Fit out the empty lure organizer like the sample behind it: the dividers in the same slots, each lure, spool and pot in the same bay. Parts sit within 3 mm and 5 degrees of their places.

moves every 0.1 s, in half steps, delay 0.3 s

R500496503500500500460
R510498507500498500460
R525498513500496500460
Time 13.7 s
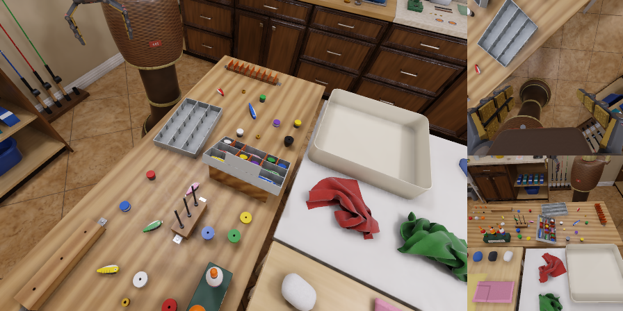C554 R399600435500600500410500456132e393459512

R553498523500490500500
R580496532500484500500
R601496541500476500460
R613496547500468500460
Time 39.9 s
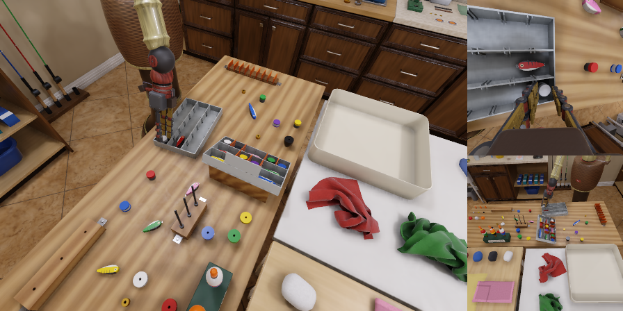C554 R440667391488594468468466412032e425517471

R500462503502500499500
R500448503508500497500
R498448504512500496540
R505456506514502495540
R517466512515506494540
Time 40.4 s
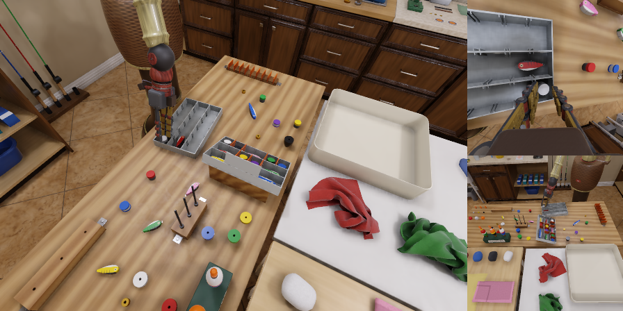C554 R440664391488594468468466412032e425514472

R538478524521516491540
R558486536526528488540
R575492546528540484540
R582494548527552482540
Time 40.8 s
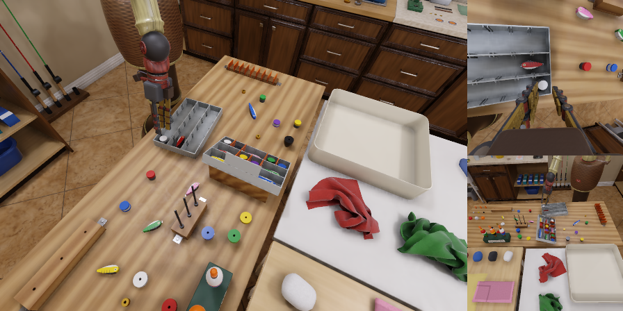C554 R441655392491597477465475410033e423508472

R584496552518562487540
R584496552508570494540
R584496552502576496540
R583496550500578497540
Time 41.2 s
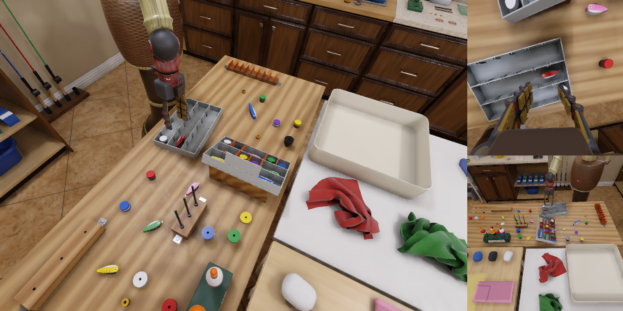C554 R455654400497600496442495419063e428509471

R579498548500580500500
R577498545500580500500
R575498543502580499500
R574496544500582497500
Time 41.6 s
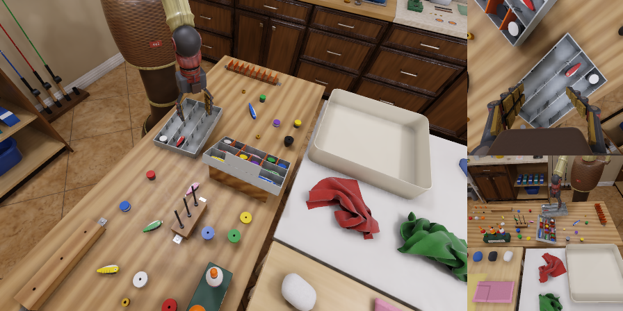C554 R470653408500600500412500452095e437509475

R575496546499582498500
R576496548499580498500
R578496546502578499500
R578496546502578499500
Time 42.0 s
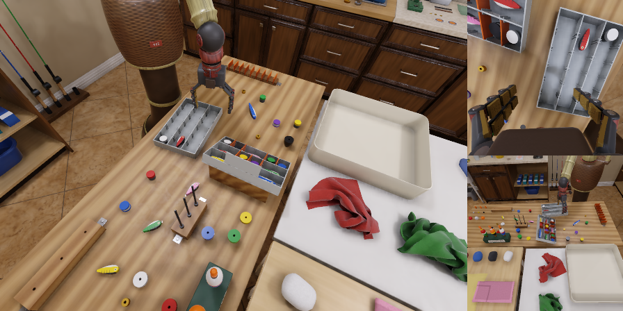C554 R487654418499600500400499507121e446510480

R582496546499576498500
R585502549499574498500
R583510550500566497500
R579522548500558497500
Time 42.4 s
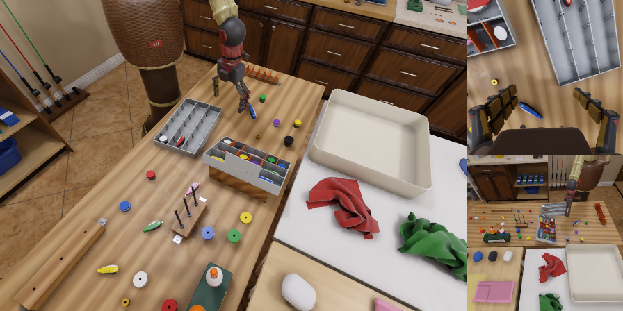C554 R505654428499600500424499565121e455512486

R563538540500546500500
R545546529500534500500
R524544515500518497500
R508534507
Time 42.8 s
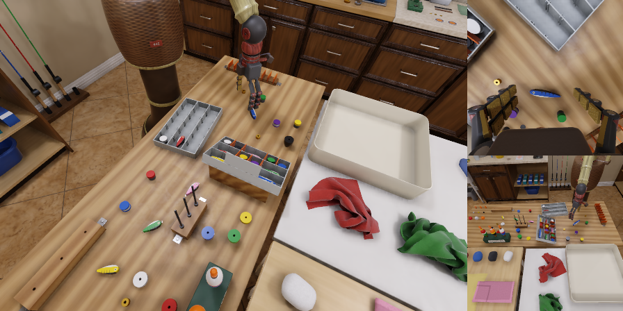C554 R522656438500600500462500593121e464517492

R500516503500502497500
R497502502499500498500
hold
hold
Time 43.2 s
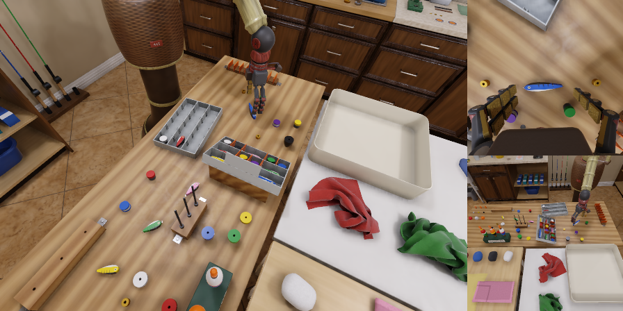C554 R529666441499600500478500598121e469526493

hold
R497510500
R496522498
R494532499
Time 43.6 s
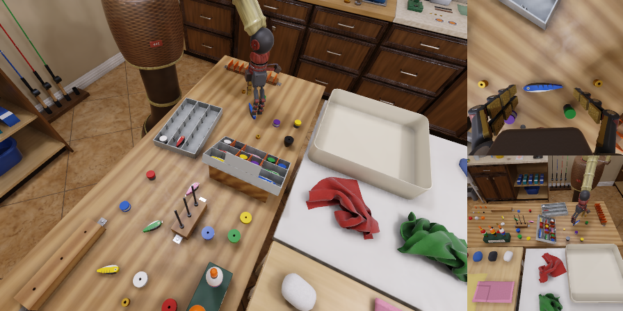C554 R529667442500600500478500598121e470526493

R496530498500498500500
R496524501
R498514501
R497504502
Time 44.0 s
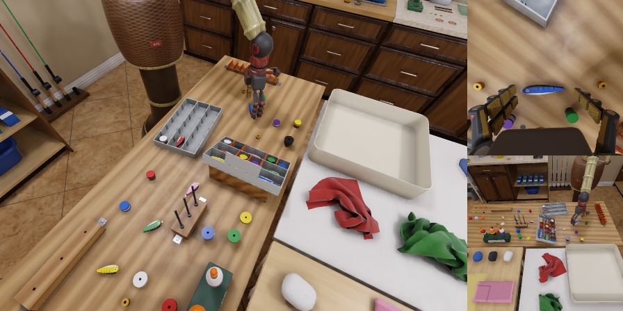C554 R529671441500600500478500598121e470530492

hold
hold
R497494500499500498477
R498496501
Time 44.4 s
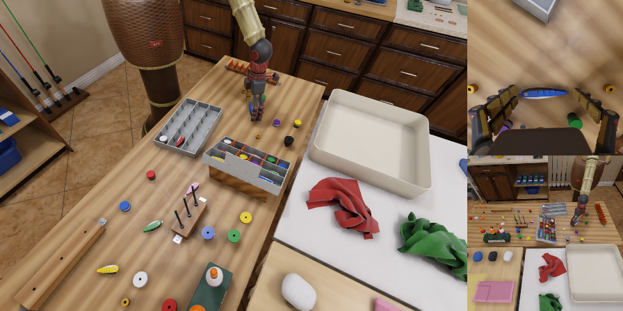C554 R529675441499600500477500597121e471534491

R498498501
hold
hold
hold
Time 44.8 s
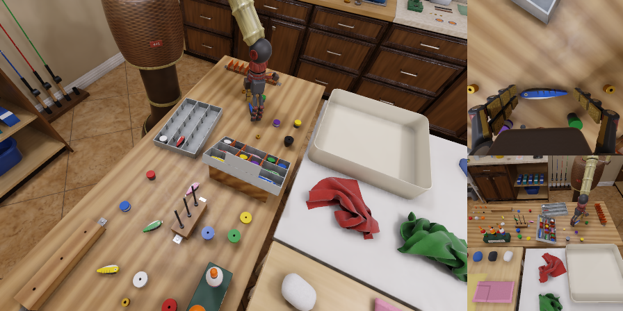C554 R529675441500600500477500597121e470533491

hold
hold
hold
R496496501500500500493
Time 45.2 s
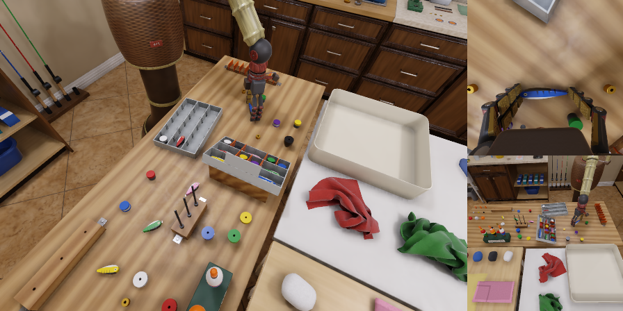C554 R529675441500600500477500597104e471534491

R496496501500500500504
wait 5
R498478501
R497462502
R494446499500490500500
R485446496500476500500
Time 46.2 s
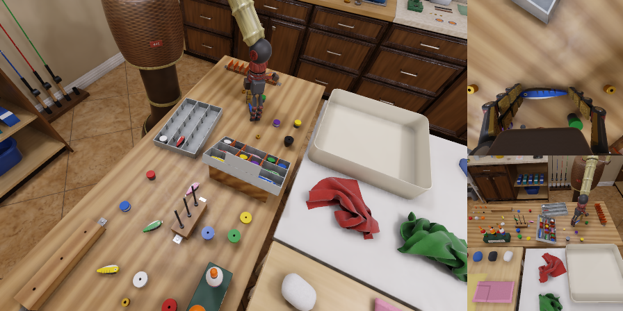C554 R529675441500600500477500597103e471534491

R468448487500452500500
R451454479501432502500
R441466475501418502500
R441476475501412502500
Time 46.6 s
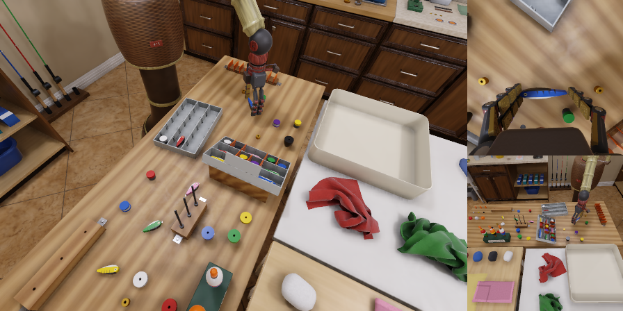C554 R528666440500600499466501594103e469526492

R442488476500408500500
R445490477500406500500
R443494478501404502500
R445494477501404502500
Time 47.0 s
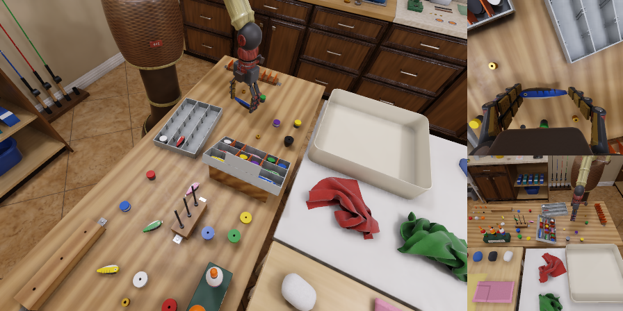C554 R518661436500600500425500566103e463519490

R445496477500404500500
R446496478500406500500
R443496478498406501500
R442498476498406501500
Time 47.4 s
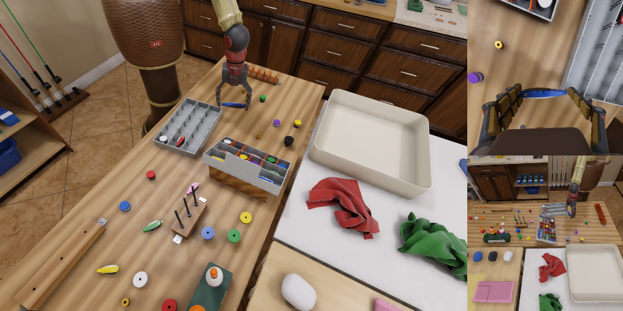C554 R507660431500600501400500505103e457516486

R438500474500408500500
R437502473500414500500
R438508474500428500500
R446512478500444500500
